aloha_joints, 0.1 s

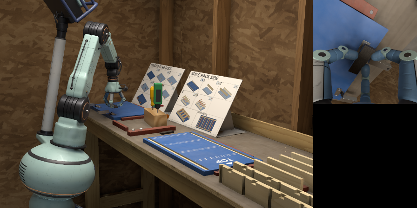R joints -49 13 106 -10 55 -123, 290 335 60, 0 0 -100, -100 5 0, 27, tips 0 -23 132, 18 12 131, -17 12 131. Torso joints 162. Base. Camera -607 -1877 548, 46 87 -19, 88 -47 0
[-0.857, 0.228, 1.842, -0.179, 0.952, -2.143, 0.19, 0.000, -0.023, 0.132, 0.018, 0.012, 0.131, -0.017, 0.012, 0.131, 0.162, 0.000, 0.000, 0.000]

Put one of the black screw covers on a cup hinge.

[-0.866, 0.254, 1.833, -0.182, 0.933, -2.185, 0.09, 0.000, -0.018, 0.130, 0.016, 0.008, 0.130, -0.015, 0.009, 0.130, 0.162, 0.000, 0.000, 0.000]
